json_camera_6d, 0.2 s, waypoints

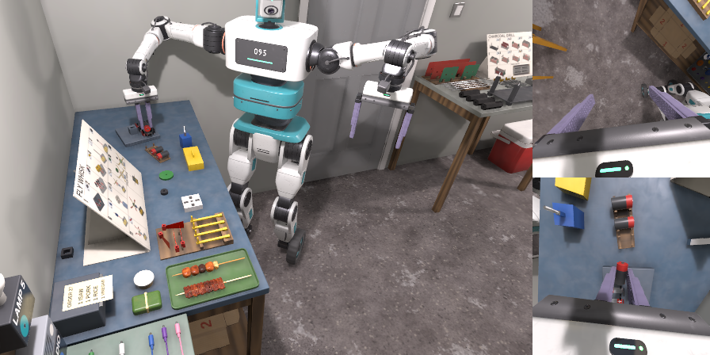R -526 -230 1554, -5 80 60, -88 25 -40, 25. L 334 -120 1088, -5 80 60, -93 -26 27, 128. Base. Camera 871, 5 -79 -60
{"right": {"position": [-0.526, -0.230, 1.554], "rotation": [0.472, 0.549, -0.690, -0.881, 0.252, -0.401], "gripper": 0.025}, "left": {"position": [0.334, -0.120, 1.088], "rotation": [-0.371, 0.548, -0.750, -0.928, -0.260, 0.269], "gripper": 0.128}, "base": [0.000, 0.000, 0.000]}

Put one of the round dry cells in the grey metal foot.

{"right": {"position": [-0.533, -0.242, 1.565], "rotation": [0.739, 0.432, -0.517, -0.673, 0.422, -0.608], "gripper": 0.000}, "left": {"position": [0.334, -0.121, 1.088], "rotation": [-0.371, 0.548, -0.750, -0.928, -0.259, 0.269], "gripper": 0.128}, "base": [0.000, 0.000, 0.000]}
